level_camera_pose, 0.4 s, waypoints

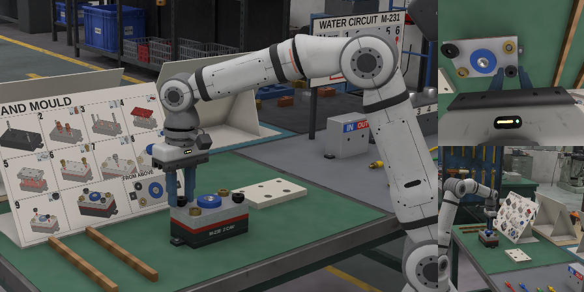R -72 537 1360, 0 100 0, -77 0 -63, 32. Base. Camera 624, 0 30 95, 100 -1 0
R482634590500600500423500437032 B500500500

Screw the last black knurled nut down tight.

R482634590500600500444500417020
